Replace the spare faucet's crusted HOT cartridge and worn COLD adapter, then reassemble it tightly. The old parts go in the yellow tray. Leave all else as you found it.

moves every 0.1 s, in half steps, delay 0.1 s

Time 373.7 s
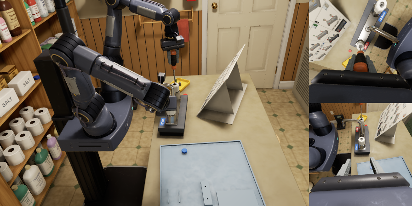C535 R497650456507571570599500490058e426574439 L513647550500600500402500480029e447571590

hold
hold
L496506502500550500500
L496506502500598500500
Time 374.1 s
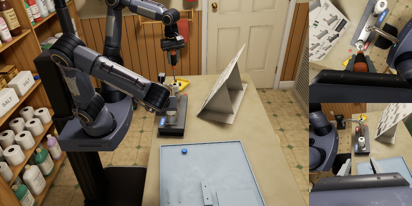C535 R497650455507571570599500490058e426574439 L513647550500600500400500490029e447571590

L495506504500622500500
L495506504500624500500
L495506504500624500500
L496506502500626500500
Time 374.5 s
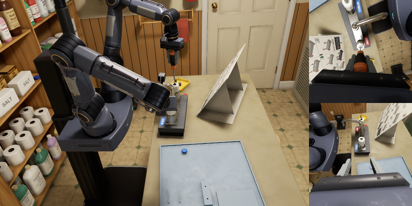C535 R497650456507571570599500490058e426574439 L512647550501600500428501569029e448571592

L498506503500624500500
L498506503500624500500
L498506503500626500500
L498506503500626500500
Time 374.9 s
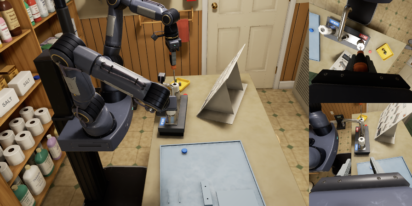C535 R497650456507571570599500490058e426574439 L512647551500600499505501600029e448572593

L498506503500626500500
L498506503500626500500
L498506503500628500500
L498506503500626500500
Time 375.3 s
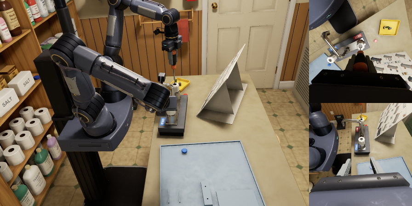C535 R497650456507571570599500490058e426574439 L513647551500600499580500561029e449573595

L498506503500626500500
L498508503500624500500
L499508502500624500500
L499508502500624500500
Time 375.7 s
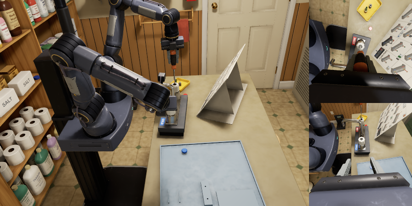C535 R497649456507571570599500490058e426574439 L513647551500600499598500478029e450573596

L499508502502624501500e515508514
L497508501500626500500
L497508501500626500500
L497506501500618500500
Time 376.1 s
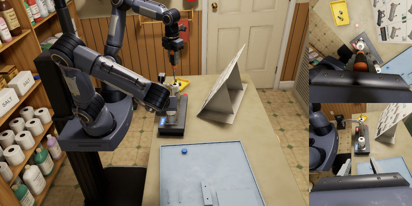C535 R497650456507571570599500490058e426574439 L513647551500600500547500412029e453575599

L497500501500578500500
L498492503500526500500
L496490502500460500500
L495492504500410500500
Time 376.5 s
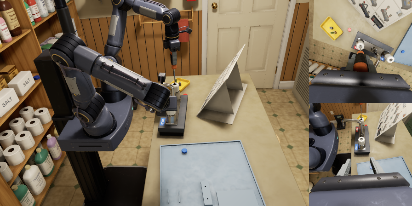C535 R497650456507571570599500490058e426574439 L513647551500600500527500404029e453575599

L496498502500382500500
L496498502500378500500
L497498501502378501500
L496498502500378500500
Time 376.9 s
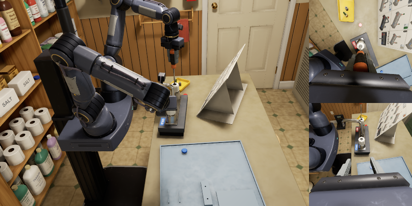C535 R497649456507571570599500490058e426574439 L513646551500600500590500455029e451574598

L497500501500376500500
L496500502500380500500
L497498501500378500500
L497498501500376500500
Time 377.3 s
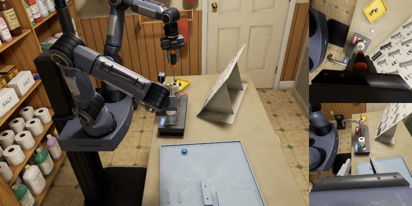C535 R497649456507571570599500490058e426574439 L513646551500600500592500539029e450573596

L496498500500376500500
L496498500500378500500
L496498500500378500500
L497498501500378500500
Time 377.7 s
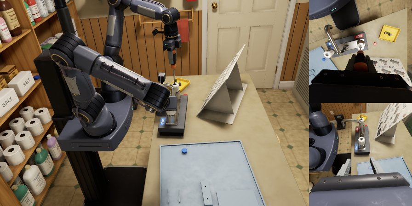C535 R497649456507571570599500490058e426574439 L512646551500600500530500596029e449572594

L498500499500378500500
L498500499498378499500
L498498499498378499500
L500498500500374500500
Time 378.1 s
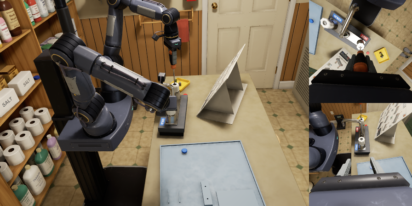C535 R497650456507571570599500490058e426574439 L512646551500600500446501584029e448571593

L500498500500378500500
L500500500500378500500
L499498502500380500500
L499500502500386500500
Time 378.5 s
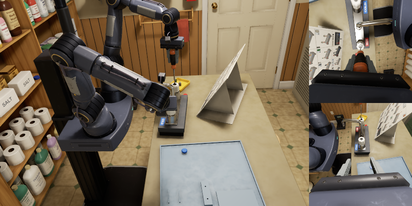C535 R497650456507571570599500490058e426574439 L513646550500600500401500513029e448571591

L499506502501428498500
L497512501501470498500
L497510501500494500500
hold
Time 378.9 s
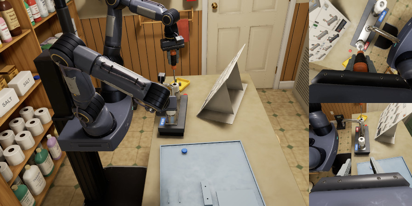C535 R497649455507571570599500490058e426574439 L513647550501600500402501480029e447571590

hold
hold
L496506502500548500500
L496506502500596500500
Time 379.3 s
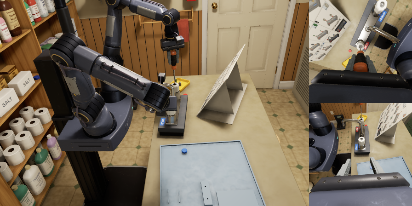C535 R497650455507571570599500490058e426574439 L513647550500600500400500491029e448571590

L495506504500622500500
L495506504500624500500
L495506504500626500500
L496506502502626501500
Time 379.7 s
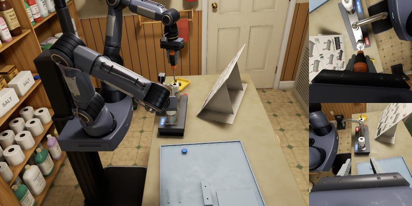C535 R497650456507571570599500490058e426574439 L512647551501600499428501569029e448571592

L498508503502624501500
L497508505500626500500
L497508505500626500500
L497508505500626500500
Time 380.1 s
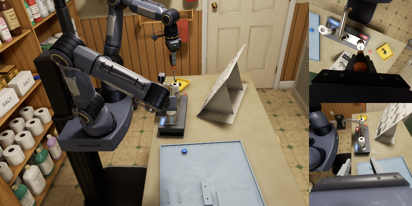C535 R497650456507571570599500490058e426574439 L512647551500600499504501600029e448572594

L498508503502628501500
L498508503502624501500
L498508503500626500500
L498508503500626500500
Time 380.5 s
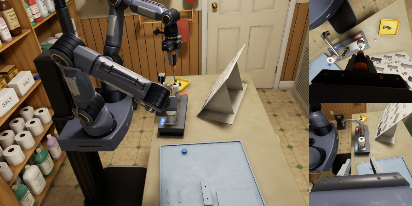C535 R497650455507571570599500490058e426574439 L512647551500600499579500561029e450573595

L498508503500626500500
L499508502502626501500
L499508502502626501500
L499508502500626500500
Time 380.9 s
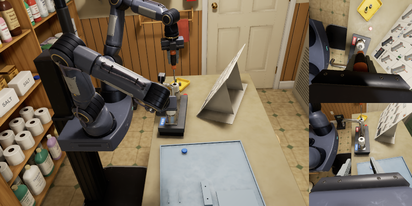C535 R497650455507571570599500490058e426574439 L513647551500600500598500479029e451573597

L499508502500626500500
L499508502500626500500
L497508501500624500500
L497506501500616500500
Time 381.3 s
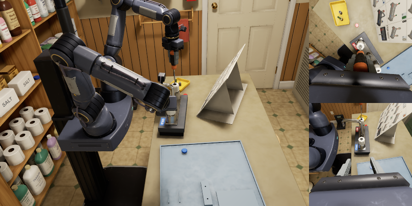C535 R497650455507571570599500490058e426574439 L513648551500600500547500412029e452574598

L496500502500576500500
L496492502500526500500
L496490502500460500500
L496492502500410500500
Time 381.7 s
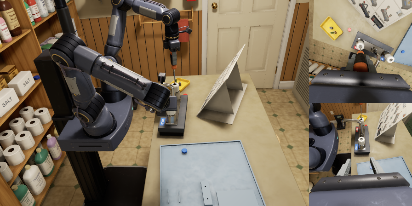C535 R497649456507571570599500490058e426574439 L513647551500600500527500404029e452575599

L498498503500382500500
L498500503500380500500
L496498502500378500500
L496498502500380500500
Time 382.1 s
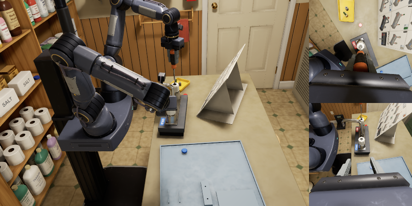C535 R497649456507571570599500490058e426574439 L513647551500600500590500456029e451574597

L497498501500378500500
L496500500500376500500
L496498500500376500500
L495498501500378500500
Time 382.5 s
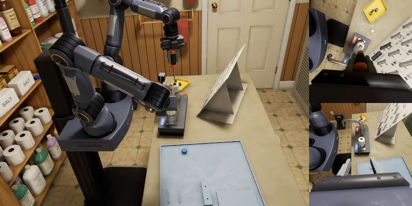C535 R497649456507571570599500490058e426574439 L512647551500600500592500540029e449573596

L497498501500378500500
L497500501500378500500
L498498499500378500500
L498498499498376499500
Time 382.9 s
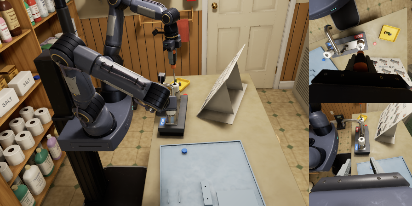C535 R497650456507571570599500490058e426574439 L512647551500600500530500595029e449572594

L498498499498376499500
L497500501500376500500
L497498501500378500500
L498498499500378500500
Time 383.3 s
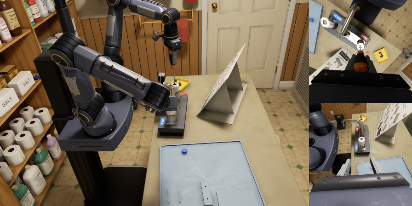C535 R497650456507571570599500490058e426574439 L512647551500600500447500585029e448571593

L498498499498376499500
L500500500500378500500
L499498502500378500500
L499500502500386500500
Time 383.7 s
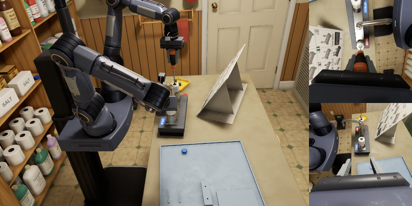C535 R497650456507571570599500490058e426574439 L513647551500600500401500514029e447571591

L499506502501424498500
L497514501500468500500
hold
hold
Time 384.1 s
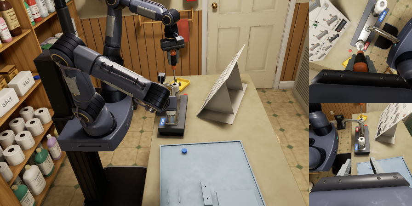C535 R497649455507571570599500490058e426574439 L513648550501600500402501480029e447571590

L498508503
hold
L498508503500508500500
L496508502500548500500
L496508502500594500500
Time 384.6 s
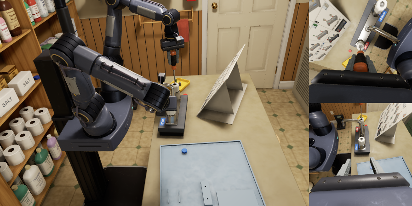C535 R497650455507571570599500490058e426574439 L513648550500600500401500484029e447571590

L496508502502620501500
L496508502502624501500
L498508503500626500500
L497508505500626500500
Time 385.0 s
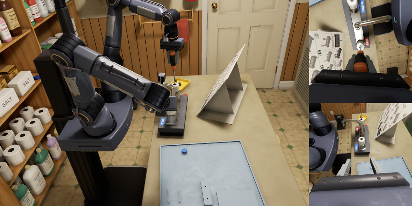C535 R497650455507571570599500490058e426574439 L512648550500600500420500561029e448571592

L497508505500626500500
L498508503500626500500
L498508503500622500500
L498508503500626500500
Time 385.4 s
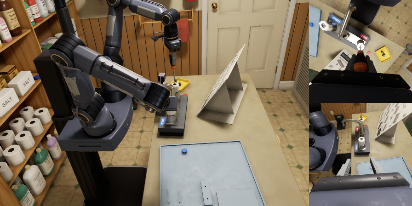C535 R497650456507571570599500490058e426574439 L512648551500600499494501600029e449572594

L498508503501626498500
L498508503500624500500
L498508503500624500500e512508512
L498508503500624500500
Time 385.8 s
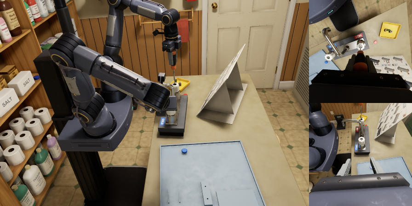C535 R497650455507571570599500490058e426574439 L512648551500600499573501569029e450573596

L499508502500624500500
L499508502502626501500
L499508502502626501500
L499508502500624500500
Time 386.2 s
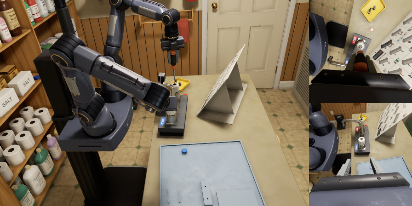C535 R497650456507571570599500490058e426574439 L513648551500600500599500490029e451574597

L499508502500626500500
L499508502500626500500
L499508502500628500500
L497506501500616500500
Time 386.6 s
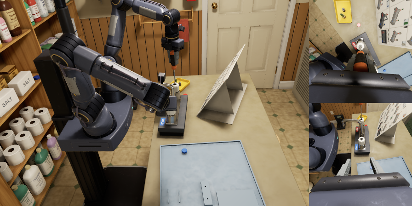C535 R497650455507571570599500490058e426574439 L513648551500600500557500418029e453575599

L496500502500578500500
L496492502500526500500
L496492502500460500500
L496492502500410500500
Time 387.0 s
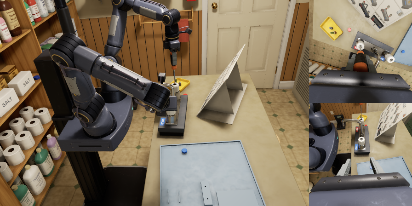C535 R497650456507571570599500490058e426574439 L513647551500600500519500402029e453575599

L498496503500384500500
L498498503500378500500
L496500502500376500500
L497500501500376500500
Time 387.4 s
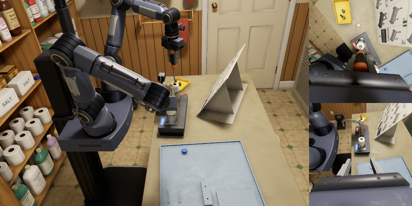C535 R497649456507571570599500490058e426574439 L513647551500600500584500446029e451574598

L497498501500376500500
L497498501500378500500
L495498501500376500500
L495498501500378500500
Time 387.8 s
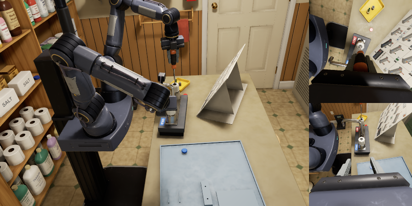C535 R497649456507571570599500490058e426574439 L513647551500600500596500529029e450573596

L496498500500378500500
L497500501500378500500
L498500499500376500500
L498498499500376500500
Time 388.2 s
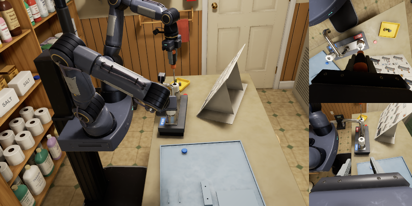C535 R497649456507571570599500490058e426574439 L512647551500600500540500592029e449572595

L498498499498378499500
L497498501498378499500
L497498501500376500500
L498498499500378500500
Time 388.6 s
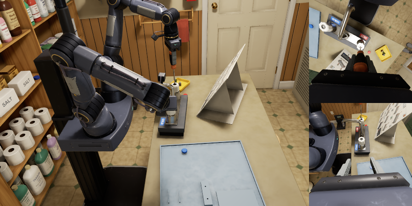C535 R497649456507571570599500490058e426574439 L512647551500600500456500590029e448572593

L500500500500378500500
L500500500500378500500
L499498502500376500500
L499498502500384500500
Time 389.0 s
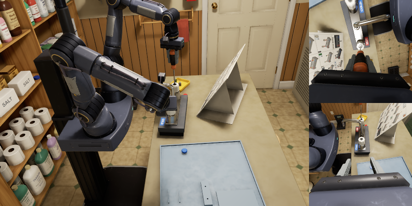C535 R497650456507571570599500490058e426574439 L513647550500600500403500524029e448571591

L499506502499426497500
L497514501501470498500
hold
hold
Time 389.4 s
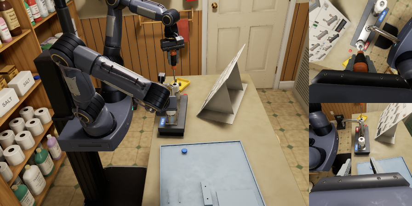C535 R497649455507571570599500490058e426574439 L513648550501600500402501480029e447571590

L498508503
hold
L498508503500508500500
L496508502500548500500
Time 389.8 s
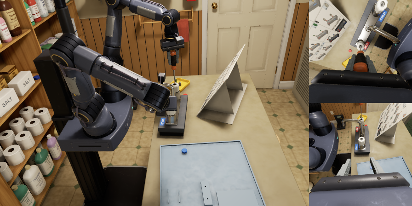C535 R497650455507571570599500490058e426574439 L513648550501600500402501481029e447571590

L496508502500592500500
L496508502502616501500
L496508502502624501500
L498508503502626501500
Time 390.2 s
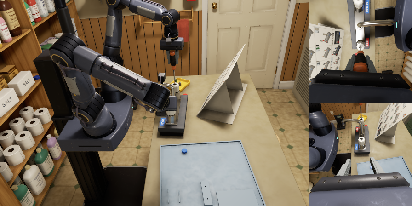C535 R497650455507571570599500490058e426574439 L512648550501600500420501559029e448571592

L497508505500626500500
L497508505500622500500
L498508503500624500500
L498508503502624501500
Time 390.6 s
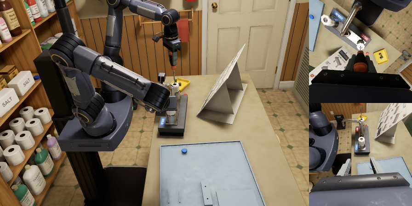C535 R497650456507571570599500490058e426574439 L512648551501600499482501598029e448572594

L498508503502622501500
L498508503500624500500
L498508503500622500500
L498508503500624500500
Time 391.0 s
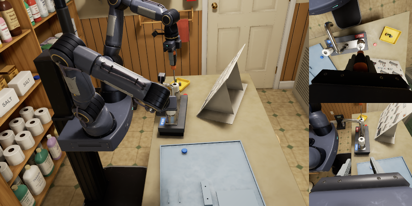C535 R497650456507571570599500490058e426574439 L512648551500600499562501578029e449573595

L499508502500622500500
L499508502500624500500
L499508502500624500500
L499508502500622500500e513508513
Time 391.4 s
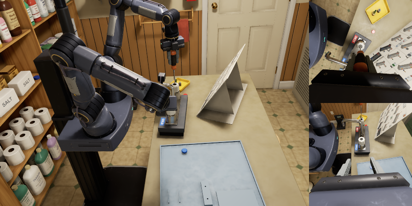C535 R497650456507571570599500490058e426574439 L513648551500600499600500505029e451573596

L499508502500624500500
L499510502500624500500
L497510501500618500500
L497510501500594500500
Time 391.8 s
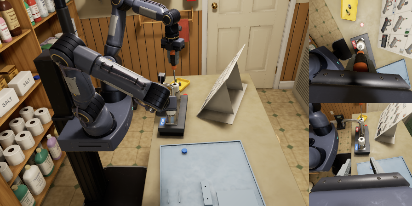C535 R497649456507571570599500490058e426574439 L513648551499600500572500431029e453575599

L499498502500488500500
hold
hold
hold
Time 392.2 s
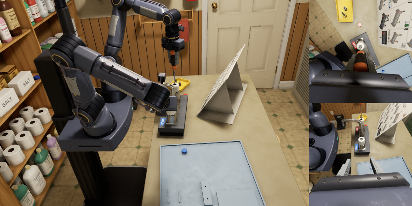C535 R497650456507571570599500490058e426574439 L513648551499600500575501434029e453575598

hold
L497476501
L497450501500496500500
L496424495500484500500
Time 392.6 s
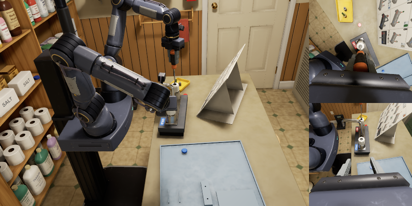C535 R497649456507571570599500490058e426574439 L513643551499600500576500435029e452574598

L495418485500470500500
L492424474501448498500
L491440464501428498500
L490454459500418500500
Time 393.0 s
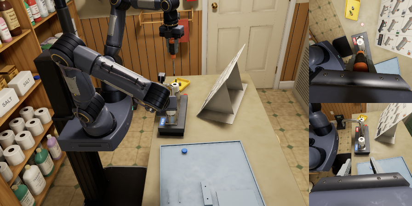C535 R497649456507571570599500490058e426574439 L512628546500600500594500465029e451573596

L490466459500418500500
L491474462500418500500
L491480462500416500500
L489484461500416500500
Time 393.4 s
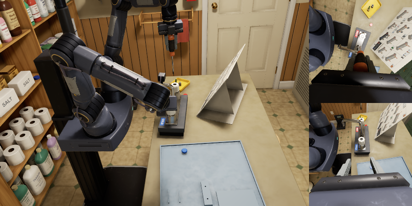C535 R497650456507571570599500490058e426574439 L511623538500600500598500522029e454573591

L489486461500416500500
L489490461500418500500
L491492462500416500500
L491494462500418500500
